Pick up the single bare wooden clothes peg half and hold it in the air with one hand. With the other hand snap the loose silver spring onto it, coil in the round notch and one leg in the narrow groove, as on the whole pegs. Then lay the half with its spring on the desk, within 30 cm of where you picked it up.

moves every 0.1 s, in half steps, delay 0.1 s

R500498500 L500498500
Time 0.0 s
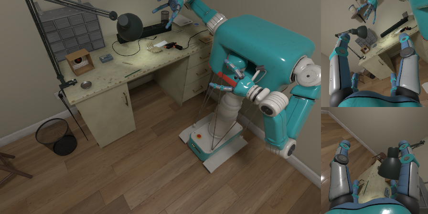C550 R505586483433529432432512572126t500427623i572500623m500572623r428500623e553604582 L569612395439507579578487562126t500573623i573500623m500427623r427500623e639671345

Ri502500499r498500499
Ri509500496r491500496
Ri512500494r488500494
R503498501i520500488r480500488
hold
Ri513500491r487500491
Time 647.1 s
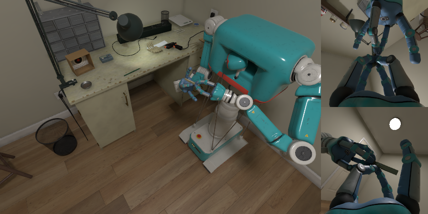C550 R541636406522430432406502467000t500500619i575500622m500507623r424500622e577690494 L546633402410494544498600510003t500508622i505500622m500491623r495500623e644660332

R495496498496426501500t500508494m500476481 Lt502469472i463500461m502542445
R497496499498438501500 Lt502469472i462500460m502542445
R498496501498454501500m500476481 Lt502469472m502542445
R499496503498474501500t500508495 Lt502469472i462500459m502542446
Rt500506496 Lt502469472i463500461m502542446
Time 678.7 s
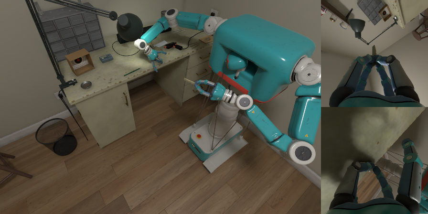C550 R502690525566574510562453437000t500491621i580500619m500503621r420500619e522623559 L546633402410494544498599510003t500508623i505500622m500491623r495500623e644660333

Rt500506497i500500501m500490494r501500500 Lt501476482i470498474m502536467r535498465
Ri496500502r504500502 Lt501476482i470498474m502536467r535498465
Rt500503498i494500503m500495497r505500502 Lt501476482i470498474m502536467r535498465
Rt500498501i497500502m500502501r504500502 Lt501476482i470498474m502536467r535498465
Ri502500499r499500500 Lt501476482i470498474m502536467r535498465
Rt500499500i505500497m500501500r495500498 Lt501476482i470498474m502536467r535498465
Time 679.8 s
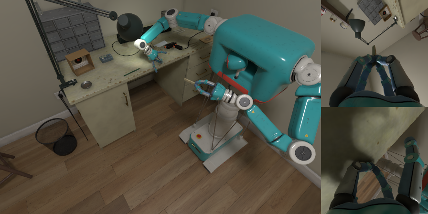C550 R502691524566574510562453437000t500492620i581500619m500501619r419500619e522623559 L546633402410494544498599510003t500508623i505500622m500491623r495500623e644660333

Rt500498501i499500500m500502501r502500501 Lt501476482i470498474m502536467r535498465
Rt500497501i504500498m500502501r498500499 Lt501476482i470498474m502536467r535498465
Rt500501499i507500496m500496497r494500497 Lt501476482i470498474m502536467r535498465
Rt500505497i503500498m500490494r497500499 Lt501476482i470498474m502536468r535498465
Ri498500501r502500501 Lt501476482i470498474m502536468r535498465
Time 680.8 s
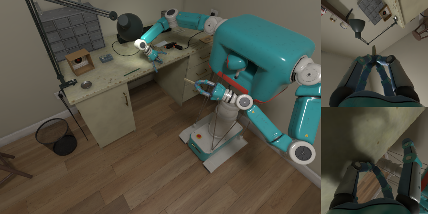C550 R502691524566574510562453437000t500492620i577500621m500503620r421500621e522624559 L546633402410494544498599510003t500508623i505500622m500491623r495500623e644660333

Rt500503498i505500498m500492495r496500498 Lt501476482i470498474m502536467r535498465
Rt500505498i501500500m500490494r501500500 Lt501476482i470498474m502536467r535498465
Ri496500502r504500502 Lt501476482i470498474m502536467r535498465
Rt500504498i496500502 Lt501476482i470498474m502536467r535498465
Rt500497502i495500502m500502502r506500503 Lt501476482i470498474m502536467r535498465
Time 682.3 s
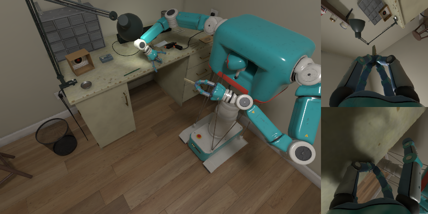C550 R501691525566574510562453438000t500492620i577500621m500503620r421500620e522624559 L546633402410494544498599510003t500508623i505500622m500491623r495500623e644660333

Rt500501499m500494496 Lt501476482i470498474m502536467r535498465
Rt500505498i501500499m500489494r499500500 Lt501476482i470498474m502536467r535498465
R498500505i497500501r503500502 Lt501476482i470498474m502536467r535498465
Rt500505498i496500502m500492495r504500502 Lt501476482i470498474m502536467r535498465
Rt500500501i495500503m500499499r506500503 Lt501476482i470498474m502536467r535498465
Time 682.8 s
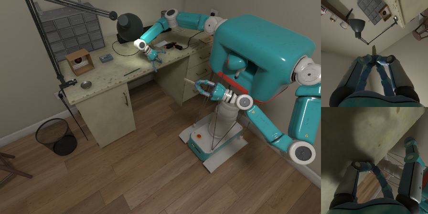C550 R501691526566574510563452439000t500492620i580500619m500501620r419500619e522624558 L546633402410494544498599510003t500508623i505500622m500491623r495500623e644660333

Rt500497501i499500501m500502501r502500501 Lt501476482i470498474m502536467r535498465
Ri503500499m500502501r498500499 Lt501476482i470498474m502536467r535498465
Rt500500499i506500497m500497498r496500498 Lt501476482i470498474m502536467r535498465
Rt500504498i503500498m500491494r499500499 Lt501476482i470498474m502536467r535498465
Rt500505498i499500500m500490494r502500501 Lt501476482i470498474m502536467r535498465
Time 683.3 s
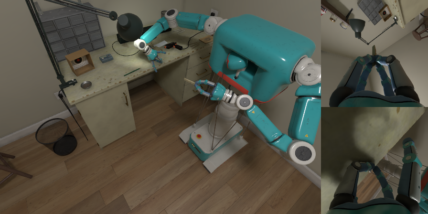C550 R501691526566574511563452439000t500492620i581500619m500503620r418500619e522624558 L546633402410494544498599510003t500508623i505500622m500491623r495500623e644660333

Ri496500502r504500502 Lt501476482i470498474m502536467r535498465
Ri496500502m500493495r504500502 Lt501476482i470498474m502536467r535498465
Rt500499500i494500503m500498499r506500503 Lt501476482i470498474m502536467r535498465
Rt500497501i499500501m500502501r503500501 Lt501476482i470498474m502536467r535498465
Ri504500498m500502501r498500499 Lt501476482i470498474m502536467r535498465
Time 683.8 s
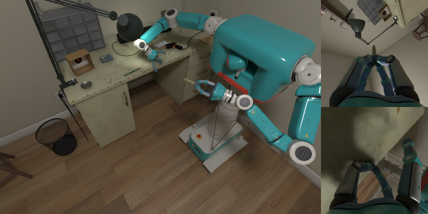C550 R501691526566574510563452439000t500492620i577500621m500502620r421500620e522624558 L546633402410494544498599510003t500508623i505500622m500491623r495500623e644660333

Rt500499500i507500496m500498499r495500497 Lt501476482i470498474m502536467r535498465
Rt500504498i504500498m500492495r497500499 Lt501476482i470498474m502536467r535498465
Ri499500500m500491494r501500501 Lt501476482i470498474m502536467r535498465
Ri496500502r503500502 Lt501476482i470498474m502536467r535498465
Rt500504498i495500502r504500502 Lt501476482i470498474m502536467r535498465
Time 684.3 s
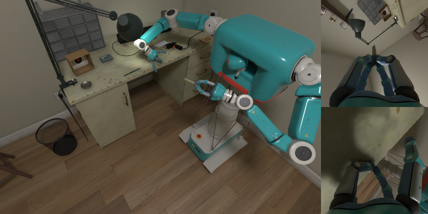C550 R501691526566574510563452439000t500492620i581500619m500502619r419500619e522624558 L546633402410494544498599510003t500508623i505500622m500491623r495500623e644660333

Ri496500502r504500502 Lt501476482i470498474m502536467r535498465
Rt500497502i496500502m500503502r505500502 Lt501476482i470498474m502536467r535498465
R500498504i502500500r501500500 Lt501476482i470498474m502536467r535498465
R503494501t500497501i506500497m500501501r497500498 Lt501476482i470498474m502536467r535498465
R507492495t500502499i507500497m500494496r495500498 Lt501476482i470498474m502536467r535498465
R512492487t500506497i502500499m500490493r499500500 Lt501476482i470498474m502536467r535498465
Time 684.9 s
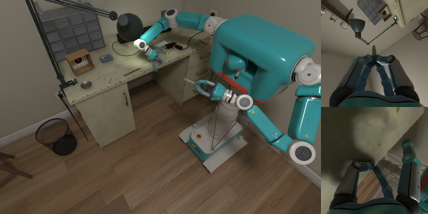C550 R501690525566574511563453438000t500490621i580500620m500504621r420500620e522623559 L546633402410494544498599510003t500508623i505500622m500491623r495500623e644660333

R515494482t500507497i498500501m500490494r503500501 Lt501476482i470498474m502536467r535498465
R516498479i497500501r504500502 Lt501476482i470498474m502536467r535498465
R515502482t500501500i495500502m500499500r506500503 Lt501476482i470498474m502536467r535498465
R510504488t500498501i498500501m500502502r501500501 Lt501476482i470498474m502536467r535498465
R506504493i503500499m500502501r497500498 Lt501476482i470498474m502536467r535498465
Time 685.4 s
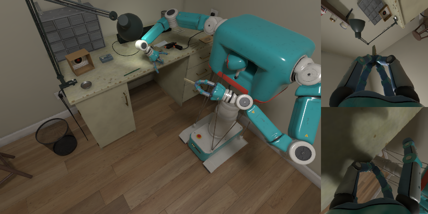C550 R505690521567574510562453437000t500492621i578500621m500502620r423500621e522624559 L546633402410494544498599510003t500508623i505500622m500491623r495500623e644660333

R502504499t500502499i506500497m500497498r493500496 Lt501476482i470498474m502536467r535498465
R500504500t500507496i504500498m500491494r496500498 Lt501476482i470498474m502536467r535498465
Rt500507496i499500500m500490493r501500500 Lt501476482i470498474m502536467r535498465
Rt500506497m500491494r504500502 Lt501476482i470498474m502536467r535498465
Rt500504498i495500502m500493496r506500503 Lt501476482i470498474m502536467r535498465
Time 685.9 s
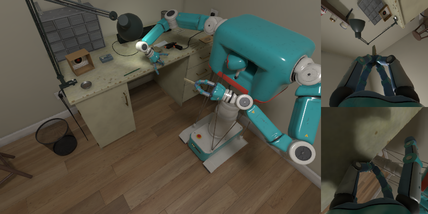C550 R505692520567574510562453437000t500492620i581500619m500502619r420500619e522625558 L546633402410494544498599510003t500508623i505500622m500491623r495500623e644660333

Rt500498501i495500502m500501501 Lt501476482i470498474m502536467r535498465
Ri501500500m500502501r499500500 Lt501476482i470498474m502536467r535498465
R501498502i505500498m500501500r494500497 Lt501476482i470498474m502536467r535498465
Rt500503498i506500497m500494496 Lt501476482i470498474m502536467r535498465
Rt500505497i501500499m500490494r498500499 Lt501476482i470498474m502536467r535498465
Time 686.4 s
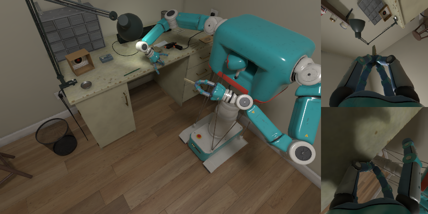C550 R505691520567574510562453437000t500492620i581500620m500504621r420500620e522625558 L546633402410494544498599510003t500508623i505500622m500491623r495500623e644660333

Rt500505497i498500501m500490494r503500501 Lt501476482i470498474m502536467r535498465
Ri495500502r505500502 Lt501476482i470498474m502536467r535498465
Rt500499501i494500503m500499500r506500503 Lt501476482i470498474m502536467r535498465
Rt500498501i498500501m500502501r500500501 Lt501476482i470497474m502536467r535498465
Rt500497501i504500498r496500498 Lt501476482i470497474m502536467r535498465
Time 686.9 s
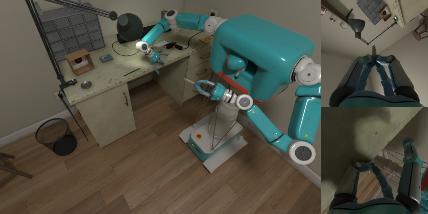C550 R505691520567574510562453437000t500492620i578500620m500502620r423500621e522625558 L546633402410494544498599510003t500508623i505500622m500491623r495500623e644660333

Rt500499500i507500496m500499499r493500496 Lt501476482i470497474m502536467r535498465
R499498503t500503498i506500497m500493495r495500497 Lt501476482i470497474m502536467r535498465
R498498505t500505497i501500500m500490493r499500500 Lt501476482i470497474m502536467r535498465
R498498507i496500502m500491494r504500502 Lt501476482i470497474m502536467r535498465
R498498507t500504498i494500503 Lt501476482i470497474m502536467r535498465
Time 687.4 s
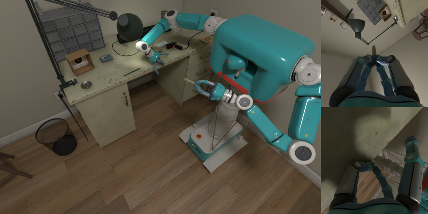C550 R505691520567574510562453437000t500493619i583500618m500502619r417500618e522625558 L546633402410494544498599510003t500508623i505500622m500491623r495500623e644660333

R496498506m500492495 Lt501476482i470497474m502536467r535498465
R496500506t500500499i494500503m500496498r505500502 Lt501476482i470497474m502536467r535498465
R498500505t500502498i497500502m500492495 Lt501476482i470497474m502536467r535498465
R498500505t500501499m500492495 Lt501476482i470497474m502536467r535498465
R496500508r501500501 Lt501476482i470497474m502536467r535498465
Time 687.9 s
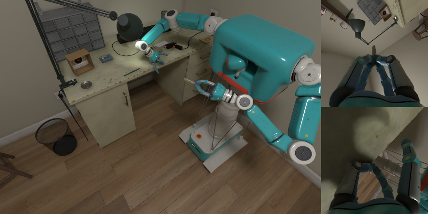C550 R504691521567574510562453437000t500494618i576500622m500503620r424500622e522625558 L546633402410494544498599510003t500508623i505500622m500491623r495500623e644660333

R496500508m500493495 Lt501476482i470497474m502536467r535498465
R498500505t500500499 Lt501476482i470497474m502536467r535498465
Lt501476482i470497474m502536467r535498465
Ri500500499m500494495 Lt501476482i470497474m502536467r535498465
Lt501476482i470497474m502536467r535498465
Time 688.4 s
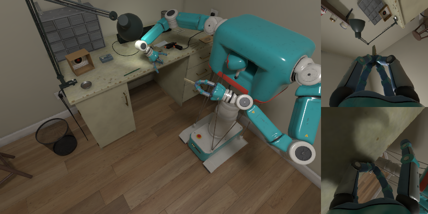C550 R504691522567574510562453437000t500493618i575500622m500502619r425500622e522625558 L546633402410494544498599510003t500508623i505500622m500491623r495500623e644660333

Rt500500499m500495496 Lt501476482i470497474m502536467r535498465
Lt501476482i470497474m502536467r535498465
Rm500495497 Lt501476482i470497474m502536467r535498465
Lt501476482i470497474m502536467r535498465
Rm500496497 Lt501476482i470497474m502536467r535498465
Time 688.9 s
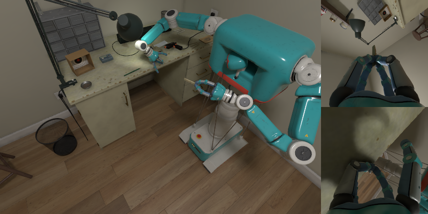C550 R504691523567574510562453437000t500493617i575500621m500502618r425500622e522625558 L546633402410494544498599510003t500508623i505500622m500491623r495500623e644660333

Rt500499500 Lt501476482i470497474m502536467r535498465
Lt501476482i470497474m502536467r535498465
Lt501476482i470497474m502536467r535498465
Lt501476482i470497474m502536467r535498465
Lt501476482i470497474m502536467r535498465
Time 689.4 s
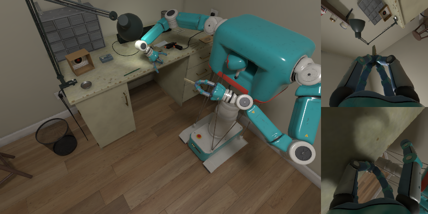C550 R504691523567574510562453437000t500492617i575500621m500502617r425500622e522625558 L546633402410494544498599510003t500508623i505500622m500491623r495500623e644660333

Rm500497498 Lt501476482i470497474m502536467r535498465
Rt500500501 Lt501476482i470497473m502536467r535498464
Lt501476482i470497473m502536467r535498465
Lt501476482i470497474m502536467r535498465
Lt501476482i470497474m502536467r535498465
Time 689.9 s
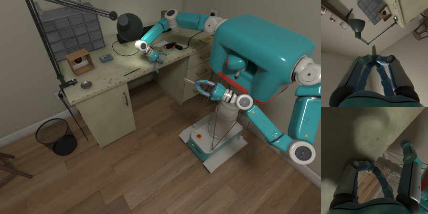C550 R503691523567574510562453437000t500492617i575500621m500502617r425500622e522624558 L546633402410494544498599510003t500508623i505500622m500491623r495500623e644660333

Lt501476482i470497473m502536467r535498465
Lt501476482i470497473m502536467r535498465
Lt501476482i470497473m502536467r535498465
Lt501476482i470497473m502536466r535498464
Lt501476482i470497473m502536466r535498464
Lt501476482i470497473m501536467r535498465
Lt501476482i470497473m501536467r535498465
Lt501476482i470497473m501536467r535498465
Lt501476482i470497473m501536466r535498464
Lt501476482i470497473m501536466r535498464
Lt501476482i470497473m501536466r535498464
Lt501476482i470497473m501536467r535498465
Lt501476482i470497473m501536467r535498465
Lt501476482i470497473m501536467r535498465
Lt501476482i470497473m501536466r535498464
Lt501476482i470497473m501536466r535498464
Lt501476482i470497473m501536466r535498464
Lt501476482i470497473m501536467r535498465
Lt501476482i470497473m501536467r535498465
Lt501476482i470497473m501536466r535498464
Lt501476482i470497473m501536466r535498464
Lt501476482i470497473m501536466r535498464
Li470497474m501536467r535498465
Lt501476482i470497473m501536467r535498465
Lt501476482i470497473m501536466r535497464
Lt501476482i470497473m501536466r535497464
Lt501476482i470497473m501536466r535497464
Lt501476482i470497473m501536466r535497464
Lt501476482i470497473m501536466r535497464
Lt501476482i470497473m501536466r535497464
Lt501476482i470497473m501536466r535497464
Lt501476482i470497473m501536466r535497464
Lt501476482i470497473m501536466r535497464
Lt501476482i470497473m501536466r535497464
Lt501476482i470497473m501536466r535497464
Li470497473m501536466r535497464
Li470497473m501536466r535497464
Li470497473m501536466r535497464
Li470497473m501536466r535497464
Li470497473m501536466r535497464
Li470497473m501536466r535497464
Li470497473m501536466r535497464
Li470497473m501536466r535497464
Li470497473m501536466r535497464
Li470497473m501536466r535497464
Li470497473m501536466r535497464
Li470497473m501536466r535497464
Li470497473m501536466r535497464
Li470497473m501536466r535497464
Li470497473m501536466r535497464
Li470497473m501536466r535497464
Li470497473m501536466r535497464
Li470497473m501536466r535497464
Li470497473m501536466r535497464
Li470497473m501536466r535497464
Li470497473m501536466r535497464
Li470497473m501536466r535497464
Li470497473m501536466r535497465
Li470497473m501536466r535497465
Li470497473m501536466r535497464
Li470497473m501536466r535497464
Li470497473m501536466r535497465
Li470497473m501536466r535497465
Li470497473m501536466r535497465
Li470497473m501536466r535497465
Li470497473m501536466r535497465
Li470497473m501536466r535497465
Li470497473m501536466r535497465
Li470497473m501536466r535497465
Li470497473m501536466r535497465
Li470497473m501536466r535497465
Li470497473m501536466r535497465
Li470497473m501536466r535497465
Li470497473m501536466r535497465
Li470497473m501536466r535497465
Li470497473m501536466r535497465
Li470497473m501536466r535497465
Li470497473m501536466r535497465
Li470497473m501536466r535497465
Li470497473m501536466r535497465
Li470497473m501536466r535497465
Li470497473m501536466r535497465
Li470497473m501536466r535497465
Li470497473m501536466r535497465
Li470497473m501536466r535497465
Li470497473m501536466r535497465
Li470497473m501536466r535497465
Li470497473m501536466r535497465
Li470497473m501536466r535497465
Li470497473m501536466r535497465
Li470497473m501536466r535497465
Li470497473m501536466r535497465
Li470497473m501536466r535497465
Li470497473m501536466r535497465
R502500499t500499501m500497498 Li470497473m501536466r535497465
R506494493m500498499 Li470497473m501536466r535497465
R511488490t500498501m500499499 Li470497473m501536466r535497465
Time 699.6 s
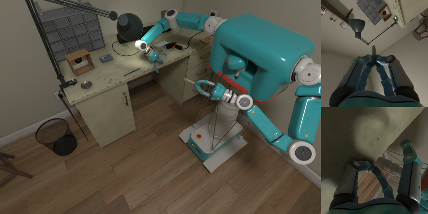C550 R503691523567574510562453437000t500492617i575500621m500502617r425500622e522624558 L546633402410494544498599510003t500508623i505500622m500491623r495500623e644660333

R513488495504498500500t500499501m500499500 Li470497473m501536466r535497465
R514492503510494503500 Li470497473m501536466r535497465
R515496507514492503500 Li470497473m501536466r535497465
R519498510516490503500t500502500m500498500 Li470497473m501536466r535497465
R519498512518490504500t500503500m500497500 Li470497473m501536466r535497465
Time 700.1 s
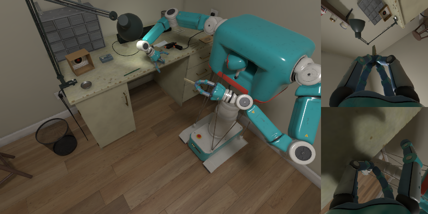C550 R507689522565574519566459436000t500490619i575500621m500502618r425500622e522623559 L546633402410494544498599510003t500508623i505500622m500491623r495500623e644660333

R519498512518490504500e493492494 Li470497473m501536466r535497465
R521498511518490504500e494484496 Li470497473m501536466r535497465
R519498510518490502500e493490494 Li470497473m501536466r535497465
R519498510516490503500e493496492 Li470497473m501536466r535497465
R519498510516490503500e497496497 Li470497473m501536466r535497465
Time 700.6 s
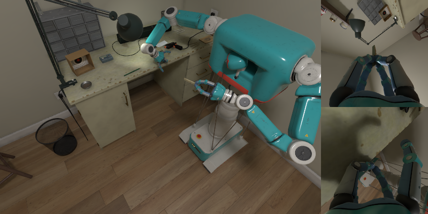C550 R512690526560571537572471437000t500491620i575500621m500502619r425500622e521620558 L546633402410494544498599510003t500508623i505500622m500491623r495500623e644660333

R514496508511492502500m500497498e497496497 Li470497473m501536466r535497465
R510498505509494501500e497496497 Li470497473m501536466r535497465
R506498504t500502499e497496497 Li470497473m501536466r535497465
Li470497473m501536466r535497465
R501498502500500500500 Li470497473m501536466r535497465
